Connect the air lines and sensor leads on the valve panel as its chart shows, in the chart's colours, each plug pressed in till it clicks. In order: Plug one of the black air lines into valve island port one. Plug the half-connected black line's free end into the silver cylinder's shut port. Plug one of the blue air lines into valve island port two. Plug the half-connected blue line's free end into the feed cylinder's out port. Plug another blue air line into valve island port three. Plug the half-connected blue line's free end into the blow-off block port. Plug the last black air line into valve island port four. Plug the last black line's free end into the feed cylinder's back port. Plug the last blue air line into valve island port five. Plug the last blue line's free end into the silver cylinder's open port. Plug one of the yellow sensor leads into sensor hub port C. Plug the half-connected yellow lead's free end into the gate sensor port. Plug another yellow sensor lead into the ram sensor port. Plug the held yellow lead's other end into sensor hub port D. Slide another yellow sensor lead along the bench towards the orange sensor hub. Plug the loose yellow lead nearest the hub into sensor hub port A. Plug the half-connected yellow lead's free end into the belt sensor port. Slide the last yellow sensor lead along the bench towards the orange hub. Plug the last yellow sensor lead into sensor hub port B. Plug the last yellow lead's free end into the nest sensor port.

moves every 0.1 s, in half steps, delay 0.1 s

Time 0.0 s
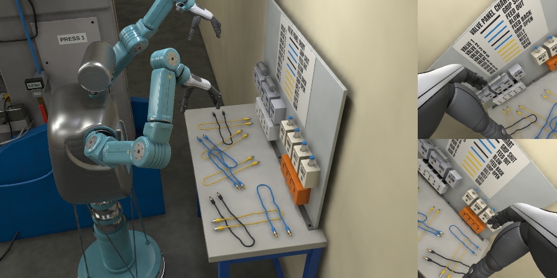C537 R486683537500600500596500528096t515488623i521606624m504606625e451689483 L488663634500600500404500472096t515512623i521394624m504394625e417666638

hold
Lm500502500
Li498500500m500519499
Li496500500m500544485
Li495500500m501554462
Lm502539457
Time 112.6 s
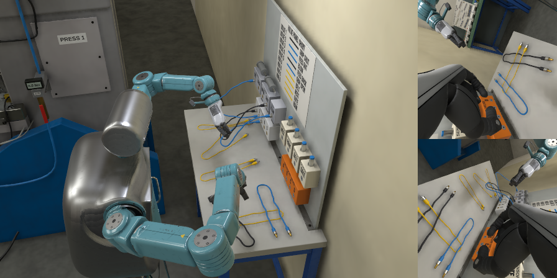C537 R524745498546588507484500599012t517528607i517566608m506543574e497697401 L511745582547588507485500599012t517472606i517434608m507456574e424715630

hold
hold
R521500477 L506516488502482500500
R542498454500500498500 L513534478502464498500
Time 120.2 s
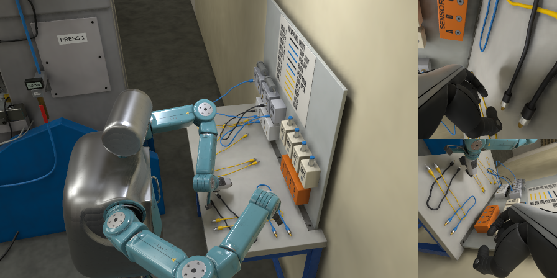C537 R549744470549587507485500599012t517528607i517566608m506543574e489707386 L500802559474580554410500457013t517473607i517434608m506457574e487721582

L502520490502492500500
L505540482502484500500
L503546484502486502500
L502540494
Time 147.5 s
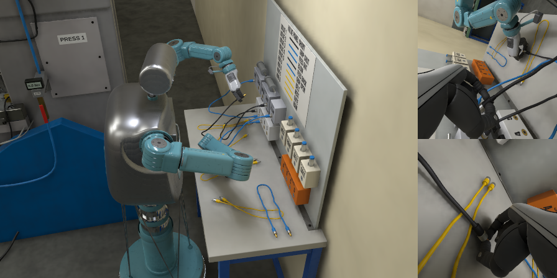C537 R519811585507597475597500525000t518537605i520554607m507544569e520743528 L528747649543590507484500599002t518466607i519443608m507455563e451714711

R512498456i500499500e506484458
R507498474t500501500m500500501
Rt500500499i500500499m500500502
Rt500499499i500501499
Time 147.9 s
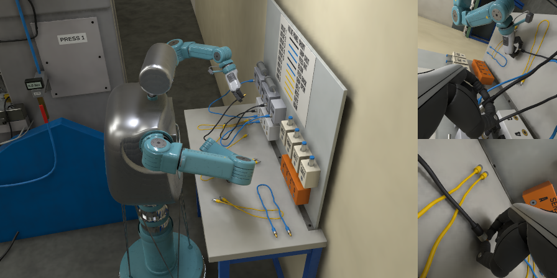C537 R520811577507597475597500525000t518536606i519554607m507544568e521741520 L528746648543590507484500599002t518466607i519443608m507455563e451714711

Rt500498500i500502499
Rt500497502i500502500
Rt500494501i499508500m500500501
Rt500494500i499509501m500500503
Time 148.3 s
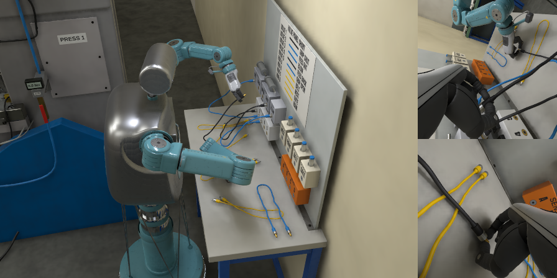C537 R520811578507597475597500524002t518533606i519557607m507544569e521741520 L528747648543590507484500599002t518466607i519443608m507455563e451714711

Rt500496500i499507501m500500504
hold
R500498502498500500500m500500502
R498490510488500498500
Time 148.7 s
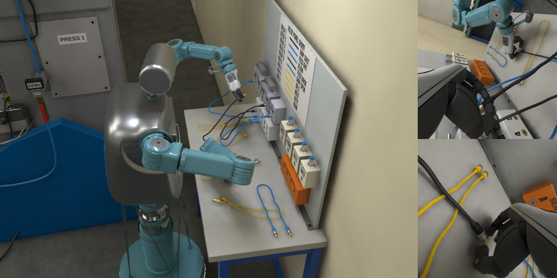C537 R520811578507596475597500524011t518528606i518565608m507544573e521741520 L528747648543590507484500599002t518466607i519443608m507455563e451714711

R495478518476500495500
R493470526468500491500
R493468528464500491500
R493470526466500491500
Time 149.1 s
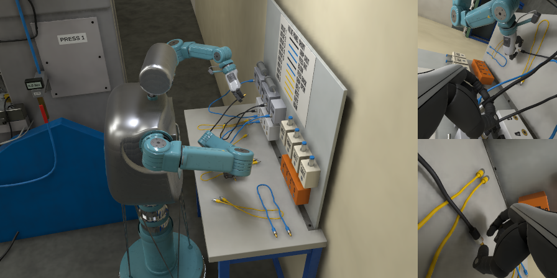C537 R520806581511590458597500524011t518528606i518565608m507544574e521739530 L528747649543590507484500599002t518466607i519443608m507455563e451714711

R493476520470500493500
R496486512
hold
hold
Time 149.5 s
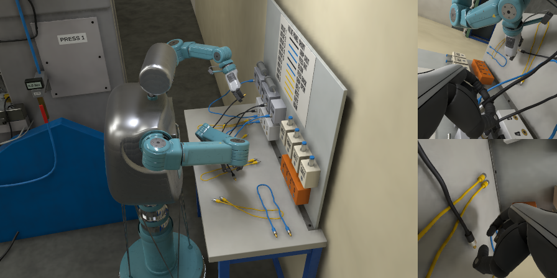C537 R519801584514582444597500524011t518528606i518565608m507544574e518738543 L528747649543590507484500599002t518466607i519443608m507455563e451714711

hold
hold
hold
R502522506496498498500e494518508
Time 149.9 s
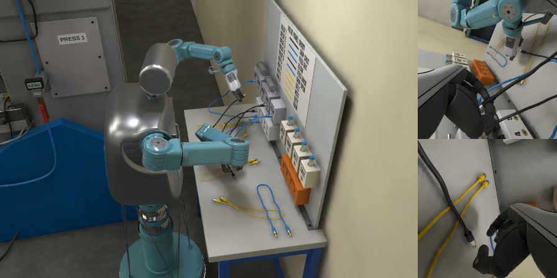C537 R519801584514582444597500524011t518528606i518565608m507544574e518738543 L528747649543590507484500599002t518466607i519443608m507455563e451714711

R502542510492496498500e485540513
R500548508e484548507
R500538504498498500500e486542497
R500524500e492526494
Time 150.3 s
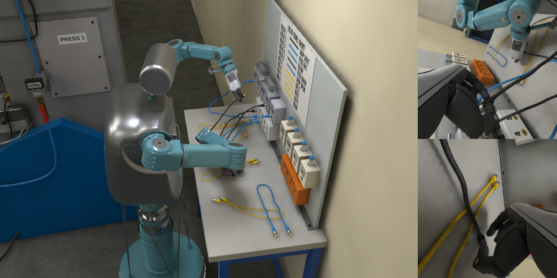C537 R519808585516580441597500526011t518528606i518565608m507544574e516744544 L528747649543590507484500599002t518466607i519443608m507455563e451714711

hold
Ri499501500
Rt500502500i500498500
Rt500505501i500496501
hold
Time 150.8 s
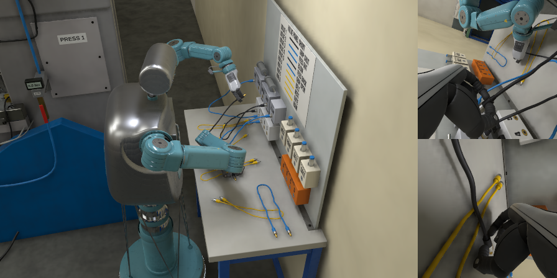C537 R519811585516580442596500526011t517529606i518565607m507544574e515748544 L528747648543590507484500599002t518466607i519443608m507455563e451714711

Rt501503500i501496500
Rt501502500i501495500
hold
Ri500500501
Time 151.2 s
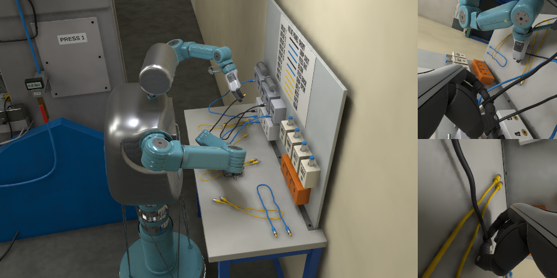C537 R519810585516580442596500526004t517533606i518561607m507544574e515747544 L528747648543590507484500599002t518466607i519443608m507455563e451714711

Rt501504497i501495497m500500499
Rt502511494i502489494m500500497
Rt502515491i503484491
R500498500m500500497
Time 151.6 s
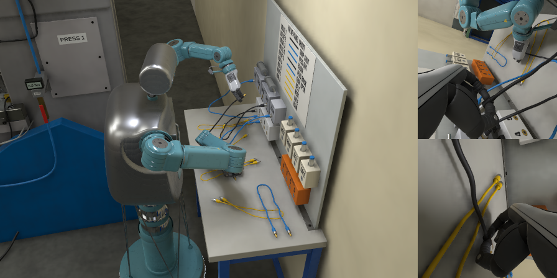C537 R519811585516580442596500526002t518535605i519559607m507544573e515748544 L528747648543590507484500599002t518466607i519443608m507455563e451714711

R498478504t502516491i503483491m500500497e506476508
R498456506t502517491m500500497e511450516
R498442510t501513493i502487493m500500497e511436518
R498444510t501509495i501491495m500500497e507442516
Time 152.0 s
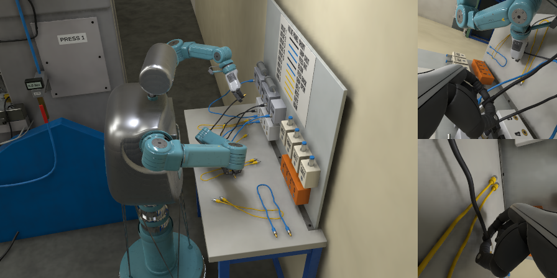C537 R519806586516580442596500527002t518535606i519559608m507544569e516743545 L528747648543590507484500599002t518466607i519443608m507455563e451714711

R498464506t501507497i502493496m500500497e504462510
Rm500500497
Ri501493496
Rm500501498
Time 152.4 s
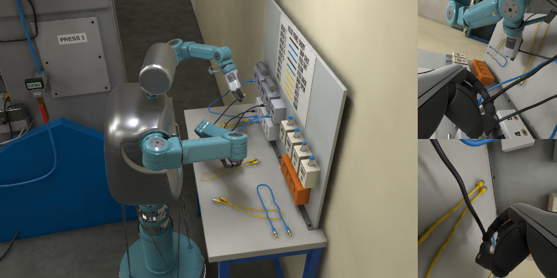C537 R519799587516580442596500527001t518535606i520558608m507544565e517735547 L528747649543590507484500599002t518466607i519443608m507455563e451714711

hold
hold
R500466500e506466502 L499498480500500498500
R500428500e508432504 L497496462500500496500
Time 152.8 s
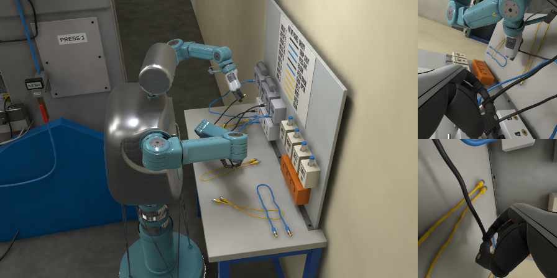C537 R519799587516580442596500526002t518535606i518558608m507545563e517735547 L528747648543590507484500599002t518466607i519443608m507455563e451714711

R500400500t501508496i502492495e506408502 L498494452500500494500
R500392500500498500500t501510495i502490494e502402494 L498494454
R500388500500486502500t501508496i502492495e501406482 L499496470500500498500
R500390502502472502500t501510495i502490494
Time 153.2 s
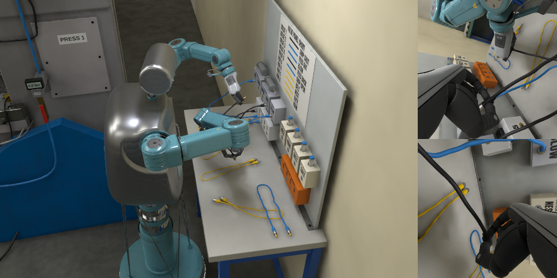C537 R519781587517580442596500527002t518535606i519558608m507545563e519718547 L528745640546589507484500599002t518466607i519443608m507455563e455712710

R500408500504456504500t500508496i501492495e500414450
R500428500504444504500t500509495i501490494e492404438
R498448500504438506500t501511494i502488493e495428426
R498460500504436506500t502513493i503487492e501462414
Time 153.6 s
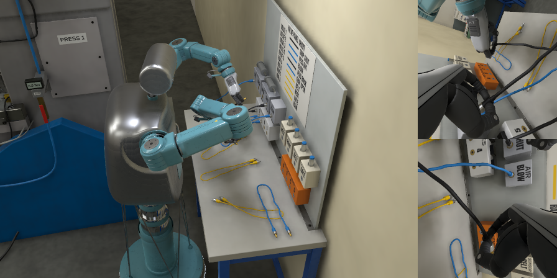C537 R519761588531581451584501554002t518535606i518558608m507545563e518699537 L528745639546588507484500599002t518466607i519443608m507455563e455712710

R500466500506436506500t502515492i503485491e504482402
R504466498506436506500t502517490i504484489
R510466500506436506500
R520468505504436506500
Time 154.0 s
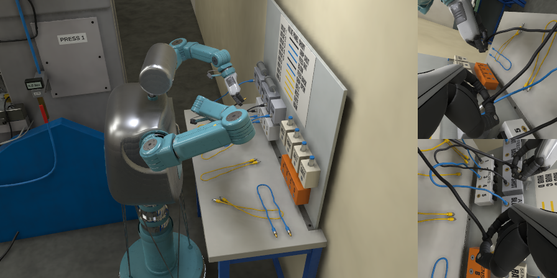C537 R519753589546584472551501586001t518535606i519558608m507545563e518693518 L528745639546589507484500599002t518466607i519443608m507455563e455712710

R540474511502436508500t501516491 L500500500
R557478518502438510500
R565480520502444508500
R561484518502452506500e497516472
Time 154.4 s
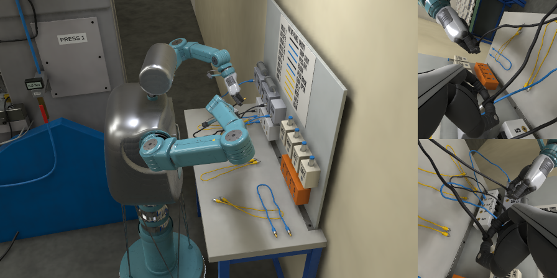C537 R527748592549587495507501600001t518535605i518558607m507545563e517698499 L528745638546588507484500599002t518466607i519443608m507455563e455712710

R540490511502470502500
R516496505502488500500
hold
Rt501512494i503487492
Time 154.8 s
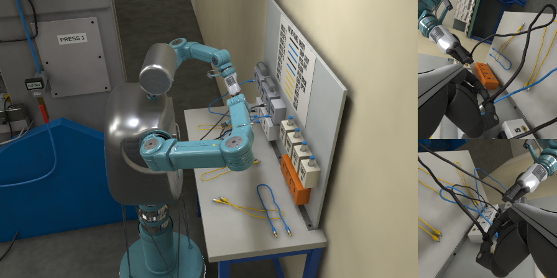C537 R535745595547588507484500599001t517535605i518558607m507545563e517700496 L528745639546588507484500599002t518466607i519443608m507455563e455712710

Rt501507497i502491495m500501499
Rt501505498i502493496 B500501500
B500509500
B500523500
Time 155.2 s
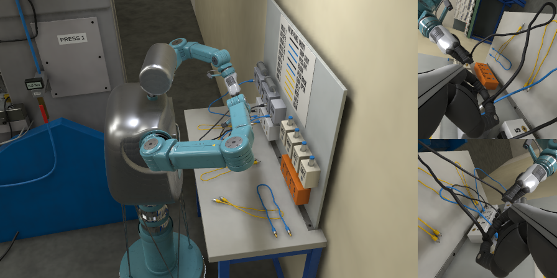C537 R535745595547588507484500599002t518535606i519558608m507546562e517700496 L528745639546588507484500599002t518466607i519443608m507455563e455712710

R498500506 B501537500
R498500510 B501548500
B501556500
B500560500
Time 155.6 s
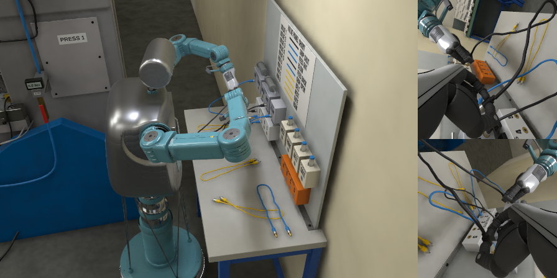C537 R533745609547588508484500599002t518534606i520558608m507546562e515700510 L526745653546588507484500599002t518466607i519443608m507455563e453712724

B500560500
B501557500
B501550500
B501539500
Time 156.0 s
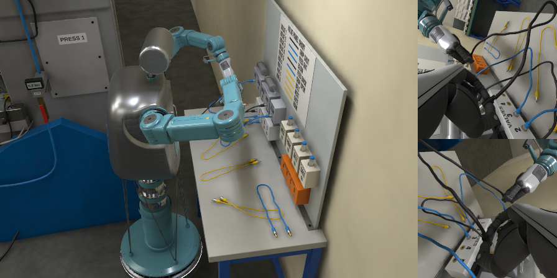C537 R529745635547588507485500599003t518534606i520558608m507546562e511700536 L522745679546588507484500599002t518466607i519443608m507455563e449712750

B500526500
B500513500
hold
hold
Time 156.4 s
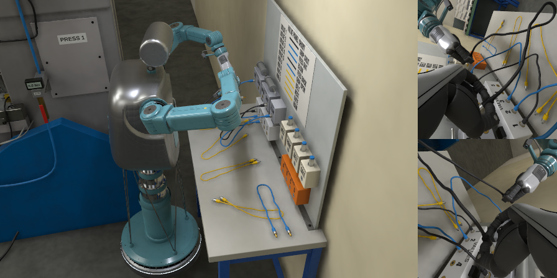C537 R527745648547588507485500599003t518534606i520558608m507546562e509700549 L520745692546588507484500599002t518466607i519443608m507455563e448712762

hold
hold
hold
hold
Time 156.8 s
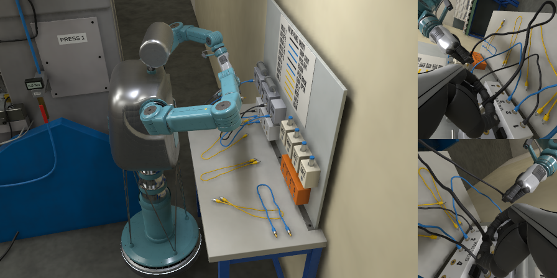C537 R527745647547588507485500599003t518534606i520558608m507546562e509700548 L520745691546588507484500599002t518466607i519443608m507455563e448712762

hold
R509502470500500502500 L517504475500502502500
R520506441500500504500 L534508449500504504500
R531510415500500506500 L549512426500508504500
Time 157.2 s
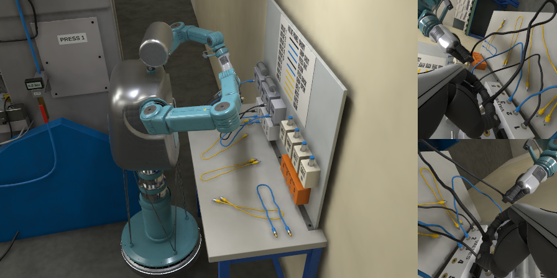C537 R528746644546588507485500599003t518534606i520558608m507546562e508701546 L522746688545589507485500599002t518466607i519443608m507455563e450712761

R534510403500500506500 L555514418500508504500
R532510401498500506500e459524422 L555526420500508504500t501489494i502510494e582494445
R532510403498500506500e457520430 L549544428500506504500t501487493i502512493
R529508413498500506500 L534570451500504502500t501486492i502513492
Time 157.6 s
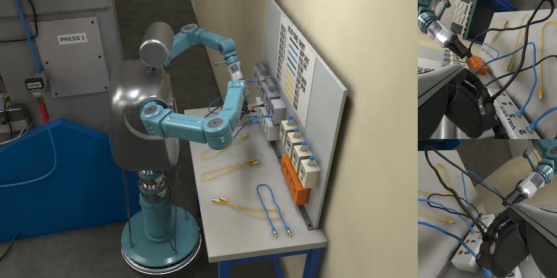C537 R535748624543590507485500599003t518534606i520558608m507546562e501707531 L533750672542591504491500600002t518466607i520443608m507455563e467710751

R525508427 L519590473t502484491i501515490
R514504458 L509600484t503483490i503516489
R505500486500500502500 L505602484t503481489i504518488
R502500498 L507598470e523542477
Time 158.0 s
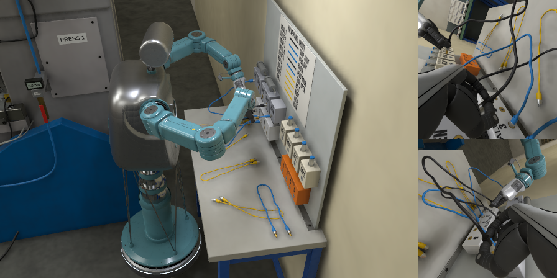C537 R539749611541591507484500599003t518534606i520558608m507546562e495710521 L537769665542591504492499600001t517465606i518443608m507455563e475717745

L514590458e531538465
L522578455t502483490i503516490e536538455
L527568461t503482489i504517489e530538459
L539550479e523528465
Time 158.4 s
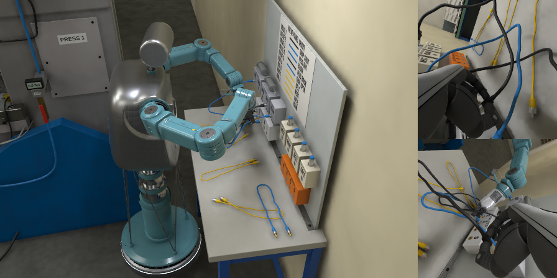C537 R539749611540591507484500599003t518534606i520558608m507546562e495711521 L541787657541591504492500600001t517465606i519443608m507455563e481726739

L544532498t502483491i503516490e517520473
L532514503t501487494i502513493m500500499e509510484
Ri501492495m500499501 Lt501492496i502509495e502504494
L502500500
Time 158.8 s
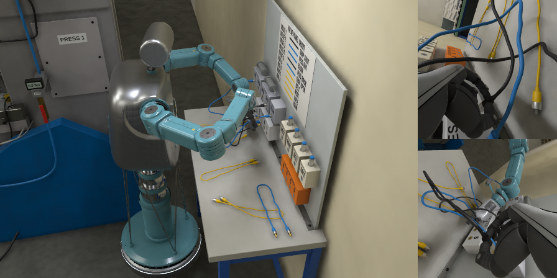C537 R539749611540591507485500599003t518534606i520558607m507546562e495710521 L548793656542591504492500600001t517465606i523443608m507455562e485731733

hold
hold
hold
hold
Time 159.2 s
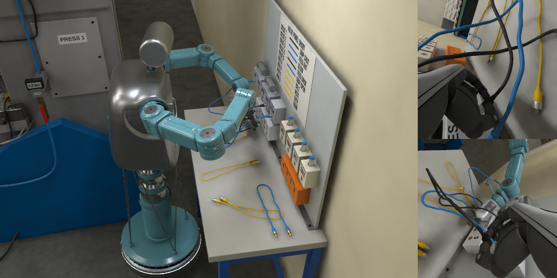C537 R539749611540591507485500599002t518534606i520558607m507545563e495710521 L548793656542591504492500600002t517466606i519443608m507455562e485731732

hold
hold
hold
hold
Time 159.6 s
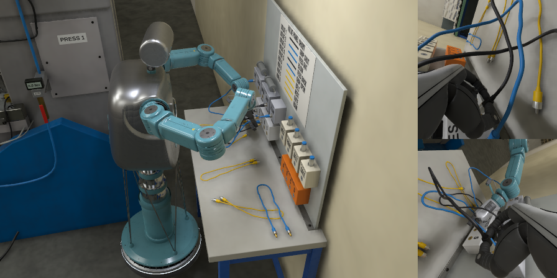C537 R539749611540591507485500599002t518534606i520558607m507545563e495710521 L548793656542591504492500600002t517466606i519443608m507455562e485731732

L502504500498498510500
L506508498497494520500
L508510494497494526500
L508510494497494526500
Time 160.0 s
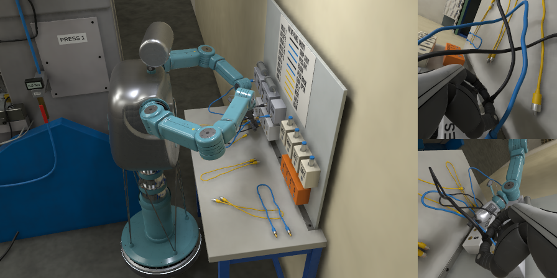C537 R539749611540591507485500599002t518534606i520558607m507545563e495710521 L548794656533594504489500599002t517466606i519443608m507455562e486731731

L504506496497496516500
L502502500
hold
hold
hold
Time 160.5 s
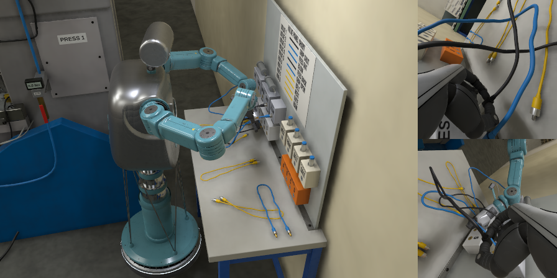C537 R539749611540591507484500599002t518534606i520558607m507545563e495710521 L549795655524597503487500599002t517466606i519443608m507455562e487733727

L504504496
L510506492502498500500
L512504494
L514502499
L514500503
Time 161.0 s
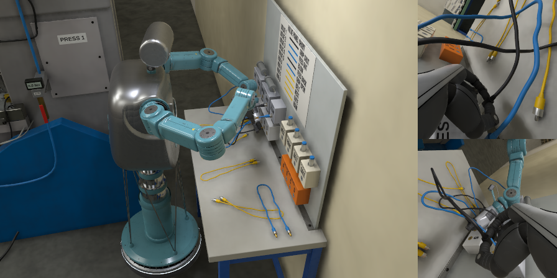C537 R539749611540591507485500599002t518534606i520558607m507545563e495710521 L550796654524597504486499599002t517466606i519443608m507455562e488733725

L514500503
L510500502
Lt500489495i501511494m500500501
Lt500487494i502512493
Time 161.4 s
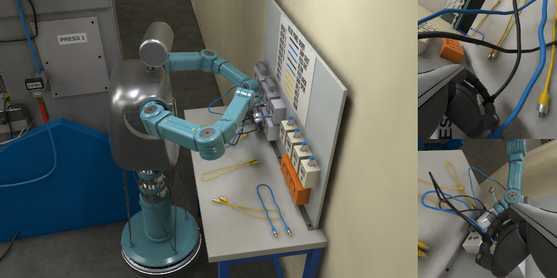C537 R539749611540591507485500599002t518534606i520557607m507545563e495710521 L552796654524597504486499599002t518466606i519443608m507455562e489734724

Lt500485493i503514492
Lt501484491i504515490
Lt501482490i504517489
L506496502500504500500i504518488
